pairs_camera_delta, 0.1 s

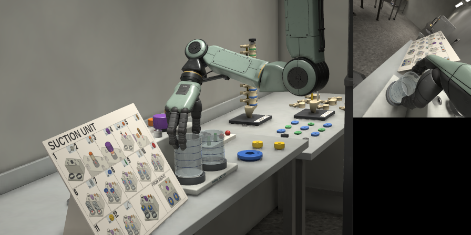R 31 63 1679, 4 97 23, -49 21 -84, 73, tips 20 10 149, 31 103 150, 8 102 150, -13 51 67. Base. Camera 568, -4 -98 -22

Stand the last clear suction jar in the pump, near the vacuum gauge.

position x=+1 y=+8 z=+2 grip=-15 thumb thumb_x=+0 thumb_y=+13 thumb_z=-1 index index_x=+0 index_y=-6 index_z=+0 middle middle_x=+0 middle_y=-6 middle_z=+0 ring ring_x=+0 ring_y=+0 ring_z=+0 | base forward=+0 left=+0 turn_left=+0.0
